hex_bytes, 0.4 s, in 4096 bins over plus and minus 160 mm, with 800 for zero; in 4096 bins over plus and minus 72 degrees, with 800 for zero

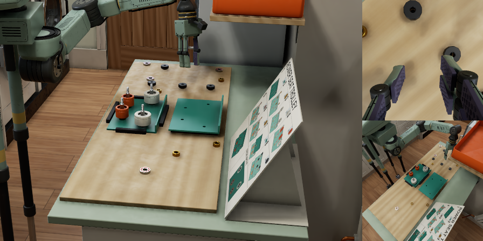R 50 703 2019, 9 97 -21, -74 -7 -67, 44. Base. Camera 796, 1 42 91, 100 -2 0

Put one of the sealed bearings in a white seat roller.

6C835C82184286B6BEA2C800800800
